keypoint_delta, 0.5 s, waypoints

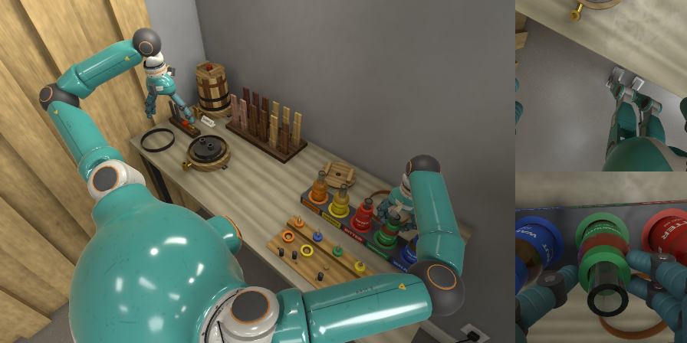R 374 770 503, 0 100 1, -72 -1 70, 36, tips 0 -26 145, 12 28 147, -12 27 146. L -307 553 788, 0 100 0, 94 0 -33, 126, tips 0 75 145, 12 -74 147, -12 -74 147. Base. Camera 1726, -4 72 69, 100 5 0

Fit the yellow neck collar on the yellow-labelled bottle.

R499469500514501486485501515t500489500i500508500m500510500 L500500500 B501500500
